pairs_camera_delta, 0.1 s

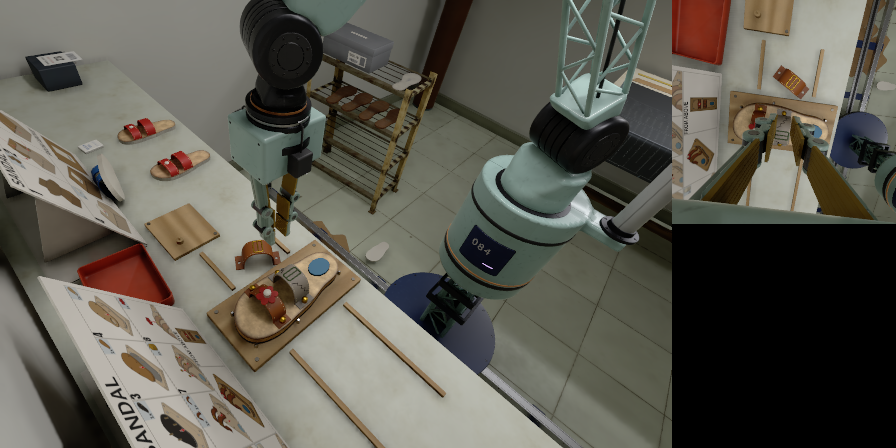R -116 7 667, -14 67 73, 68 -46 56, 25. Camera 693, 15 -68 -72

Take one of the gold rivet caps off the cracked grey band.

rotation rx=-0.3 ry=-0.3 rz=-0.3
